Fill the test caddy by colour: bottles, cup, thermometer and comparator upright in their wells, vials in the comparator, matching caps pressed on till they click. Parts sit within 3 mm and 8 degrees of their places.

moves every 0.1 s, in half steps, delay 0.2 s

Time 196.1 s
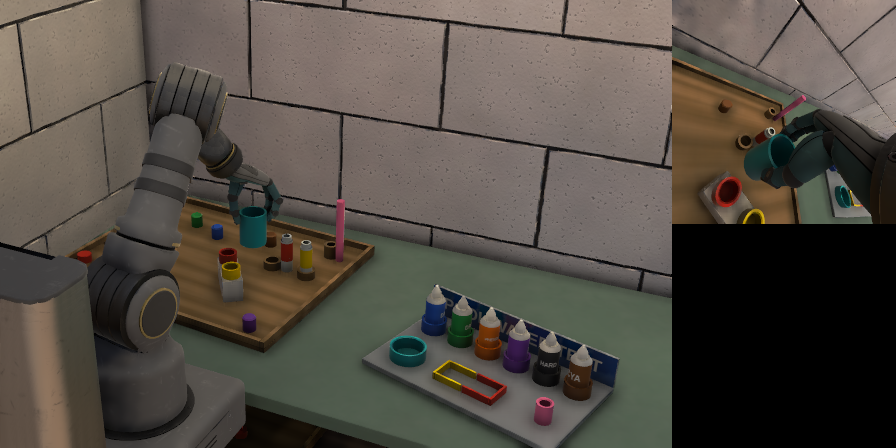C526 R468677612500600501592500540041t513511604i520565606m505566605e452594527

R606500400498512499500
R606500400500512500500
R606500400500512500500
R606500400500512500500
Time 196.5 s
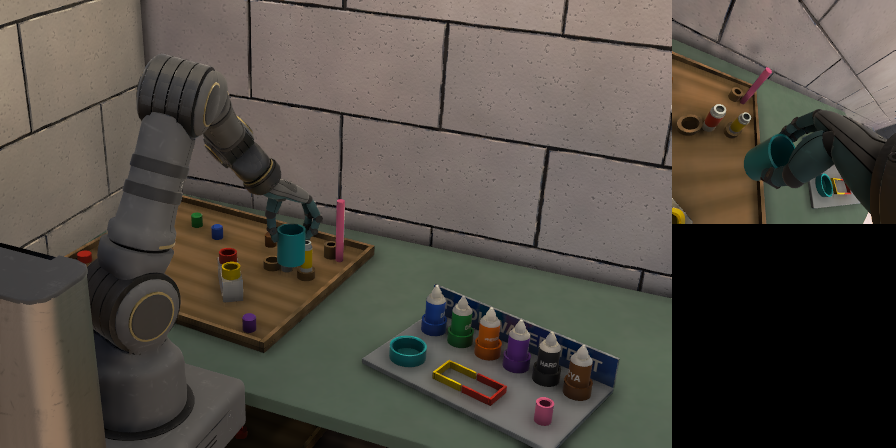C526 R486677596500600500594500534041t513511604i520565606m505566605e450589516

R606502400500512500500
R606502400499512502500
R606504400497512500500
R605508402498512499500
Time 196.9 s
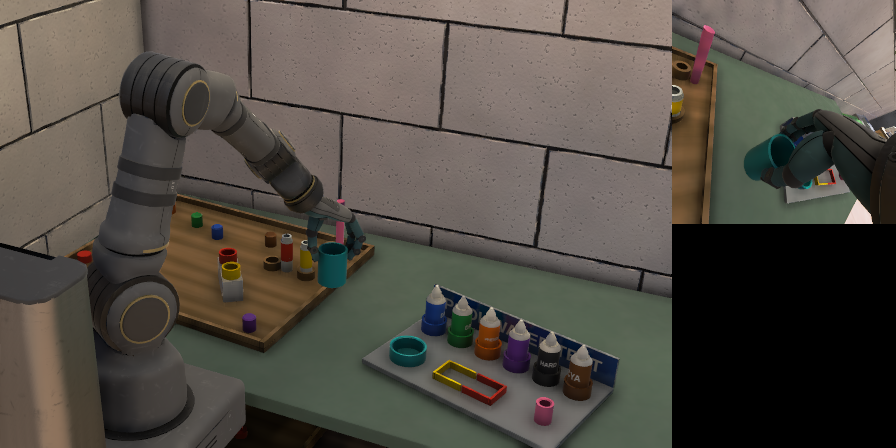C526 R504677579500600501596500527041t513511604i520565606m505566605e449587510

R598526407498512499500
R590542414500510500500t499511499i500494499
R574548431500508500500e547514496
R554542449500506500500
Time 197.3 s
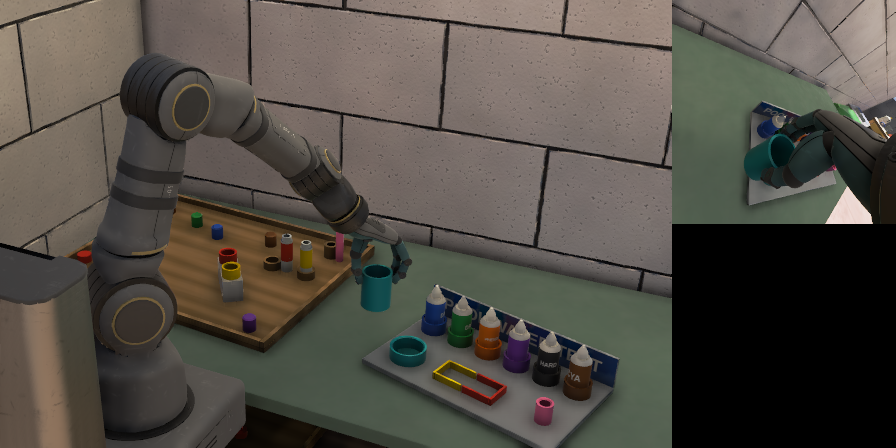C526 R521680563500600500598500520041t513511604i520565606m505566605e453588508

R531526471
hold
R505502497t501512499i499496499
hold
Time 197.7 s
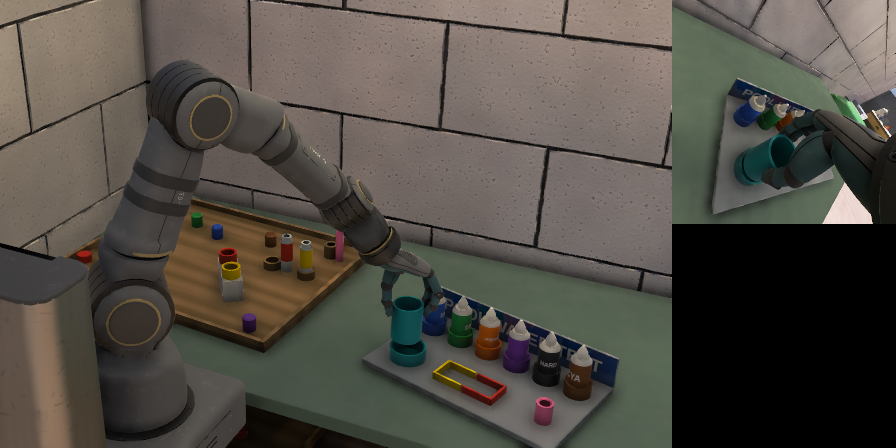C526 R529686554500600500599500517042t512511604i520564605m506566605e458590508

hold
hold
hold
hold
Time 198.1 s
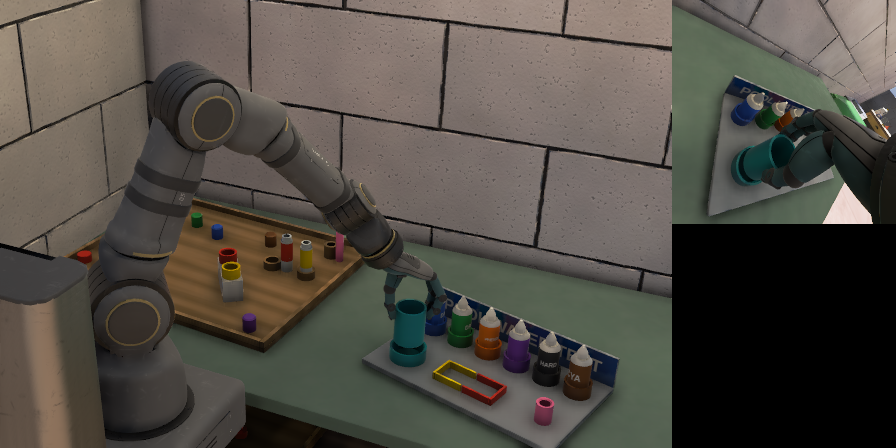C526 R530686554500600500599500517042t512511604i520565605m506566605e458590508

R500500503t502512499i500495500m499494498
R499500504
hold
hold
hold
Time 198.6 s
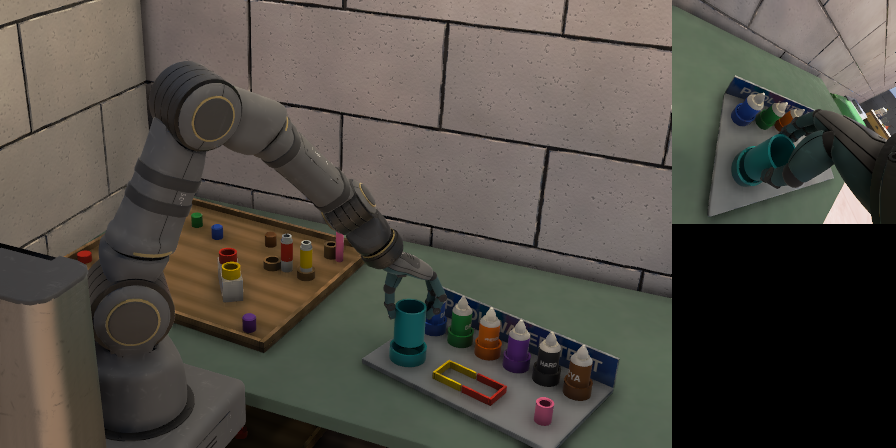C526 R530686554500600500599500517041t513511605i520565605m505566605e458590508

R500506500
R500510500503500500500
R500514500
R500514500
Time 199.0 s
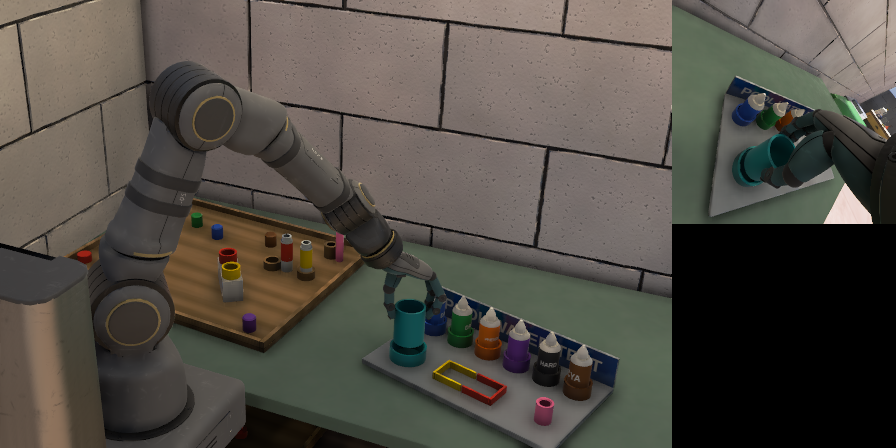C526 R530687554500600500599500517041t513511605i520565605m505566605e458590508

R500514500
R502514501
R503518500
R502522501
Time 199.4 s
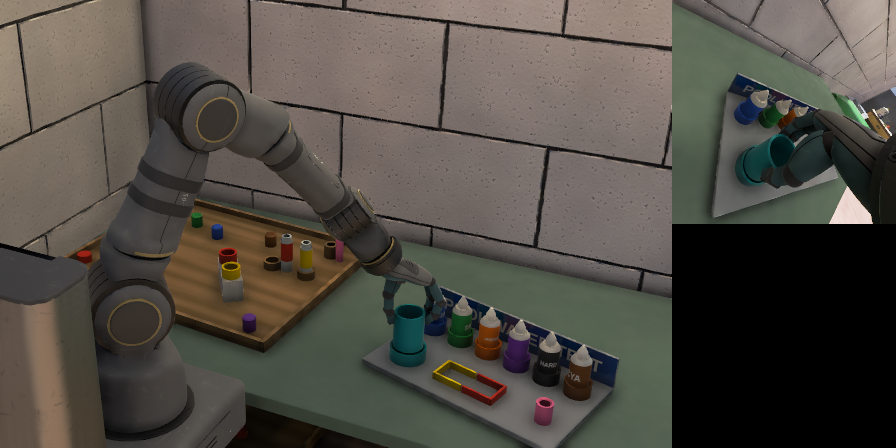C526 R530689554500600501599500517041t513511605i520565605m505566605e459590509

R500524500
R500524500
R500516500
hold
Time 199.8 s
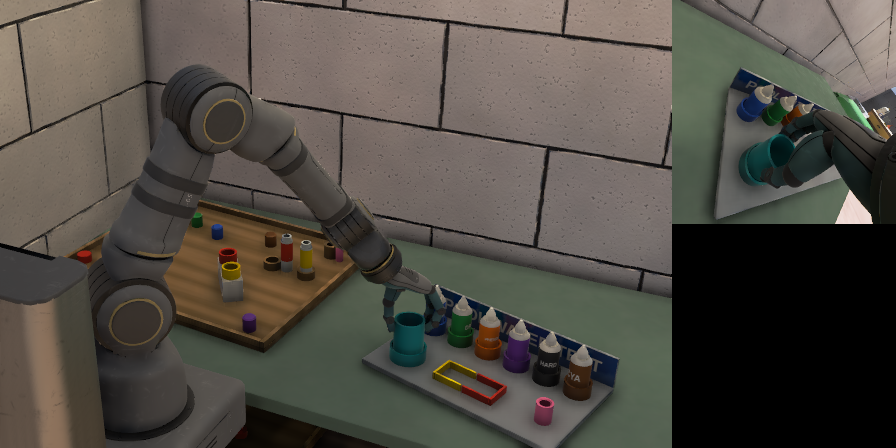C526 R530693554500600501599500517041t513511605i520565605m505566605e461592511

hold
R500502500
hold
hold
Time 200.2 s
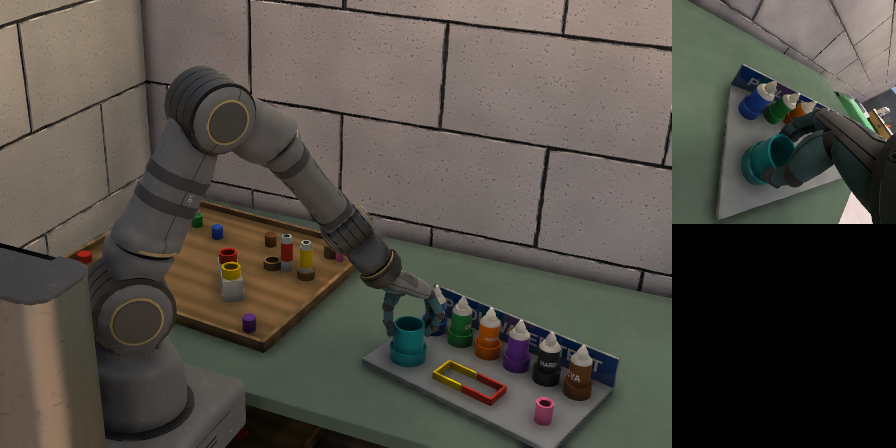C526 R530694554500600501599500517041t513511605i520565605m505566605e462592511

hold
R500500500500498500500t500506500i499497500m500497500
R500500500500494500500t500499500i500499500m500499500
Ri500501500m500501500
R502496501t500498500i500502500m500502500
R502478501t500498500i500503500m500503500
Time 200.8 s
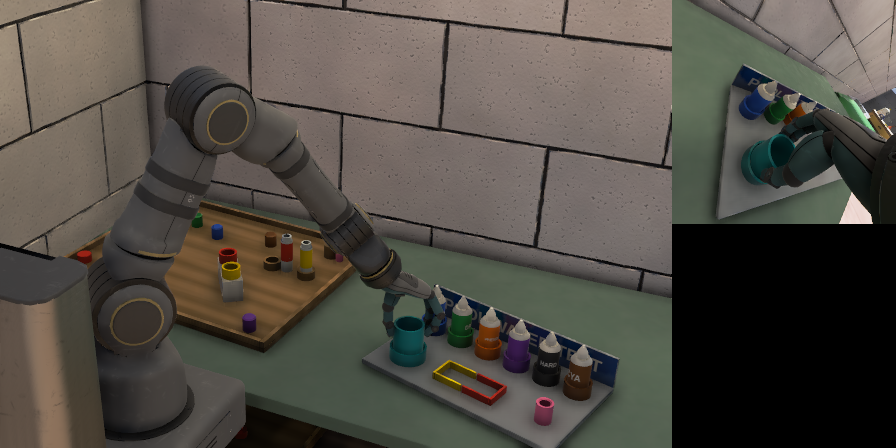C526 R530694554500600501598500519043t513510605i520565606m505566605e462592511

R500456503t500497500i500503500m500503500
R497438510t500494500i500507500m500506500
R491428527500498500500t500503500i500496500m501497500
R481434562499494502500t500510500i500493500m501491500
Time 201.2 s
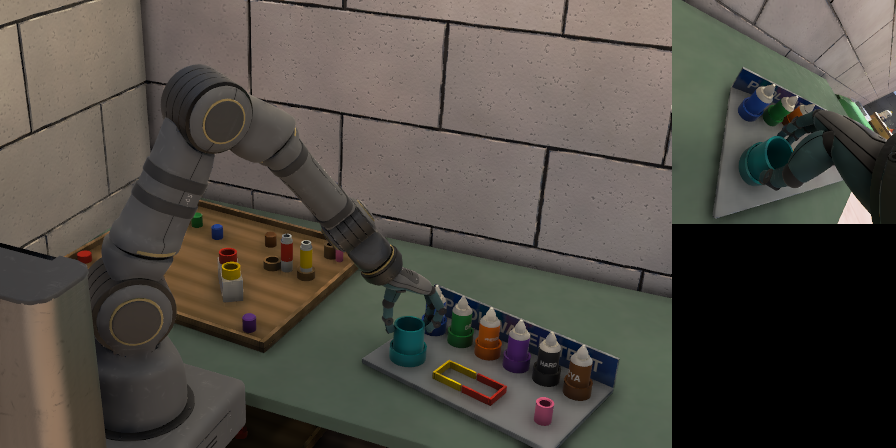C526 R530690555500600501598500520049t513508605i520569606m505569605e459590509

R472444593499492502500i500489500m501488500
R463454616499490502500t500510500i500495500m500495500
R458458625500490500500t500504500i500496500m500496500
R458458628500490500500t500501500m500499500
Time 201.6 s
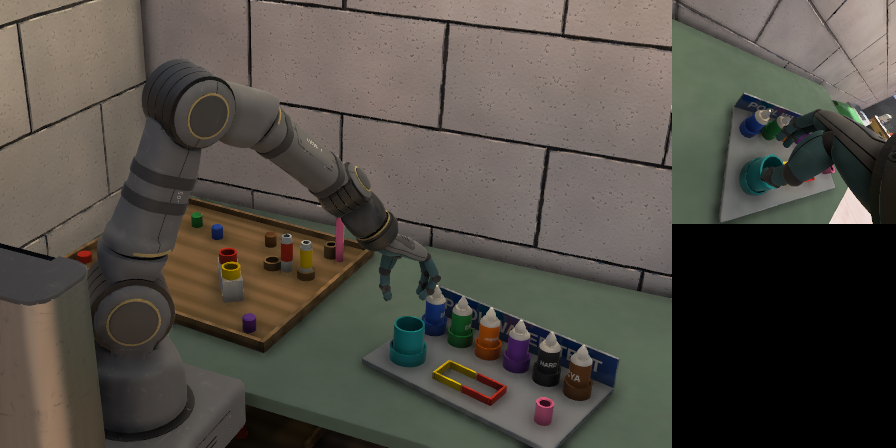C526 R526679565500600501597500523034t513515605i520562606m506562605e456589509

R457460630500490500500t500503499i499496499m500496499
R460460629500490500500t500502500i500499500m500499500e528524545
R457460630500490500500e528530551
R458460628501490498500i500501500e529536557
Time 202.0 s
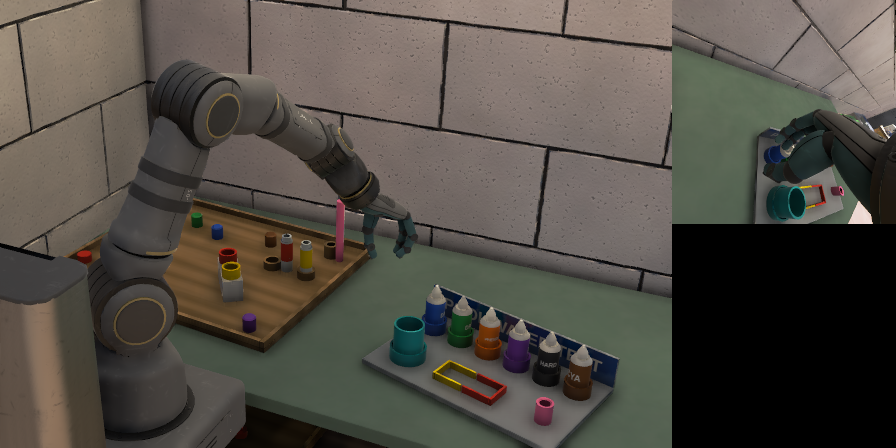C526 R519672586500600500596500528027t513519605i520559605m506559605e459592516

R457460630501490498500
R458466628501490498500
R458476628500490500500
R460504622500490500500
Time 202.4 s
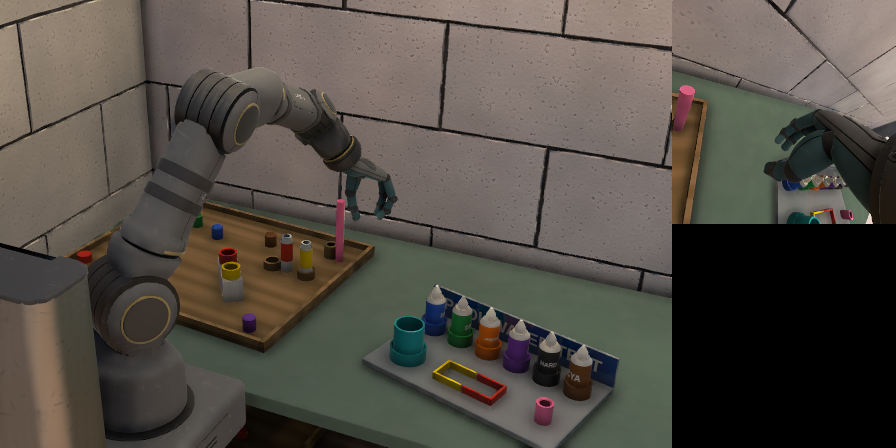C526 R512666608500600500594500534027t513519605i520559605m506559605e464599527

R462528614500492500500
R470540591501494498500
R479538568501494498500
R487524538
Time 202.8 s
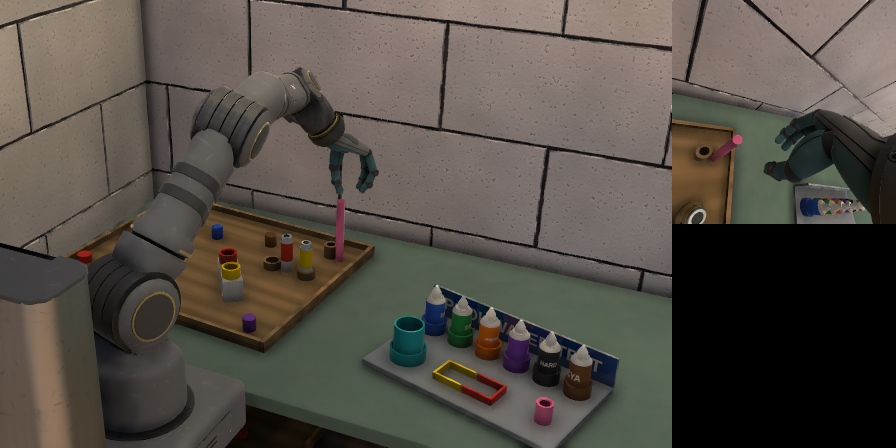C526 R505667628500600499592501538027t513519605i520559605m506559605e464611541

hold
hold
hold
hold
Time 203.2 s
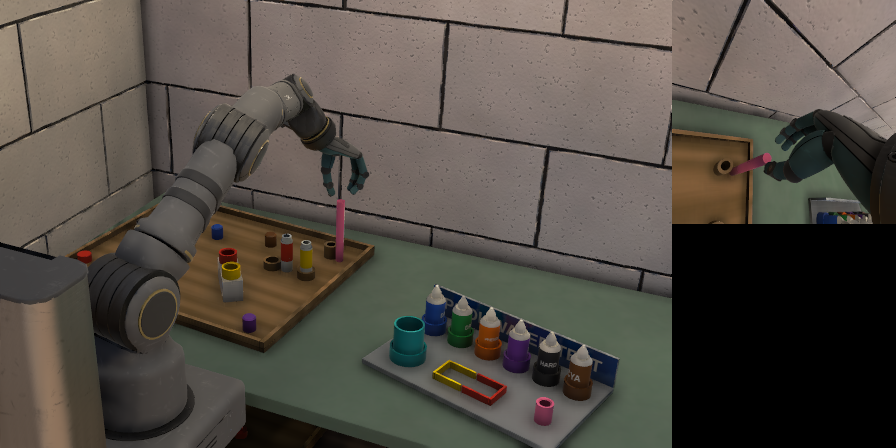C526 R503671635500600500591500540027t513519605i520559605m506559605e464616545

hold
hold
R503498500
hold
hold
R501500498
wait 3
R498514499
R498530499
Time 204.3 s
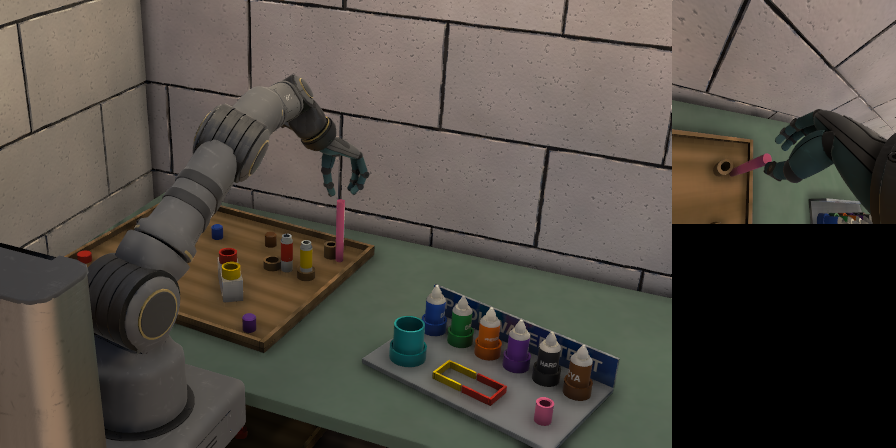C526 R503671635500600500591500540027t513519605i520559605m506559605e464616545

R498548499
R501558498t500503500i500497500m500497500
R501556498t500505499i500499500m500498500
R501544498t500509498i500497499m500496499
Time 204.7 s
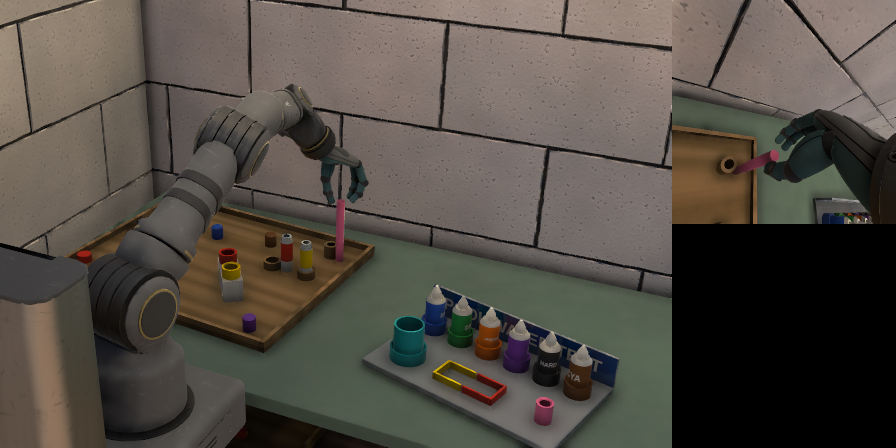C526 R503678635500600500591500540026t513520605i520559605m506559605e464617546

R500526500t500502500i500499500m500499500
Rt500503499i500498499m500498499
Rt499497501i500500501m500500501
R501500498t500501500m500499500
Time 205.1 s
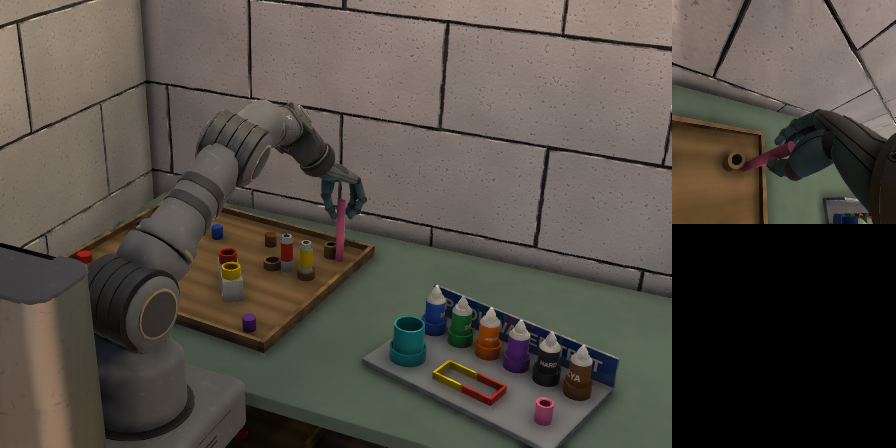C526 R503683635500600500591500541018t513525604i520556605m506556605e464618547

Rt500505499i500498500m500497499
Rt500503500i500496500m500496500
Rt500503501i500494500m500496501
Rt500502501m500497501
Rt500503500i500495500m500495500
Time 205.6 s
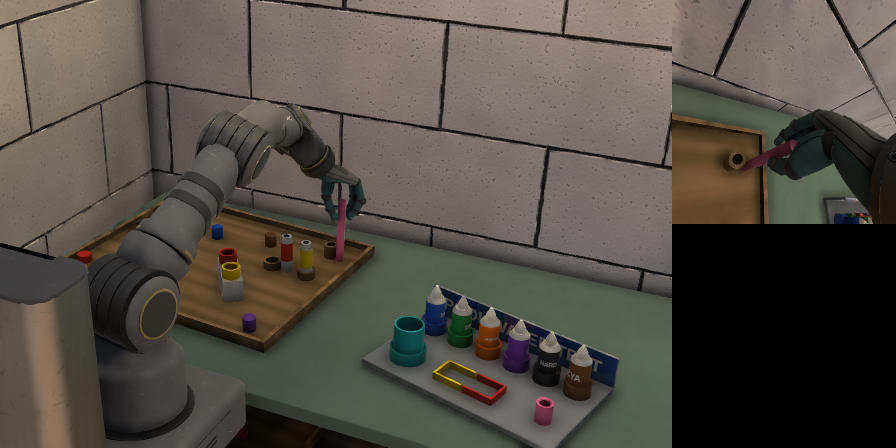C526 R503684635500600500591500541013t513528604i520554605m506553605e464618547

Rt499500500i500494500m500494500
Rt500502499i500498499m500499499
Rt500507498i499498499m500499499
Rt501513496i499498498m499498498
